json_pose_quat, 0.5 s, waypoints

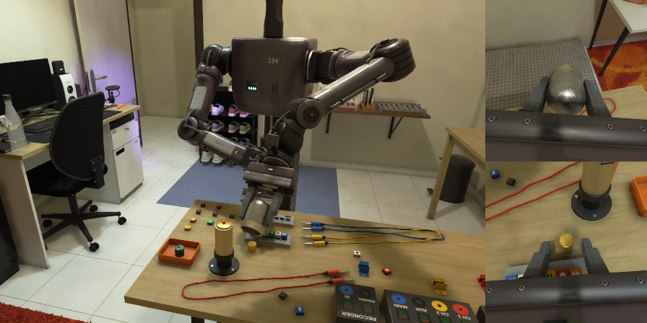R 526 128 54, 70 10 -71, 14 -99 0, 44. L 728 210 233, 80 -2 -60, -6 -100 -4, 47. Base. Camera 1293 427 607, -85 -38 -38, -41 91 1
{"right": {"position": [0.526, 0.128, 0.054], "rotation": [0.026, -0.921, -0.067, -0.382], "gripper": 0.044}, "left": {"position": [0.728, 0.210, 0.233], "rotation": [0.004, -0.894, 0.035, -0.448], "gripper": 0.047}, "base": [0.000, 0.000, 0.000]}

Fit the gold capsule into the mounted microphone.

{"right": {"position": [0.551, 0.132, 0.021], "rotation": [0.030, -0.919, -0.070, -0.386]}, "left": {"position": [0.728, 0.209, 0.233], "rotation": [0.006, -0.894, 0.035, -0.447], "gripper": 0.038}}
